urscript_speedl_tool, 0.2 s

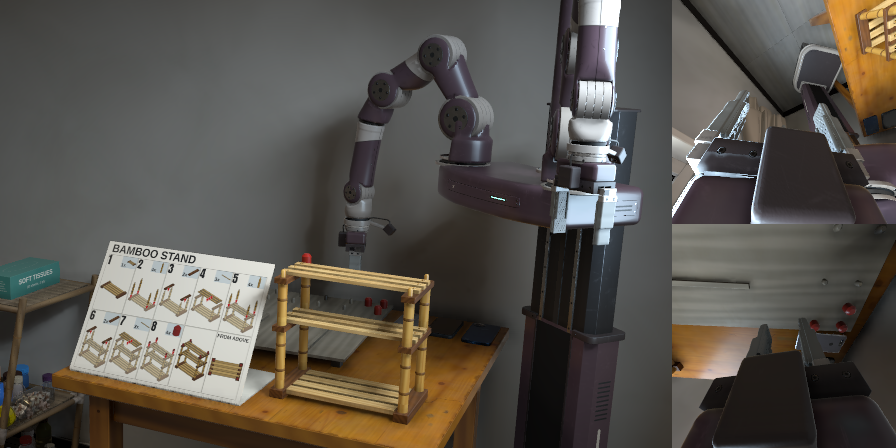R 74 548 2097, 0 100 -2, 8 2 100, 41. L 432 269 1395, 0 100 -1, -45 1 89, 94. Base. Camera 695, 1 19 98, 100 -5 0

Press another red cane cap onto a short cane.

speedl(in_tool([-0.045, 0.196, 0.090, -0.04, 0.00, 0.68]), a=5) # right
rq_move(145) # right
speedl(in_tool([-0.002, 0.002, -0.001, 0.00, 0.00, 0.00]), a=5) # left
rq_move(0) # left
set_base([0.000, 0.000, 0.00])
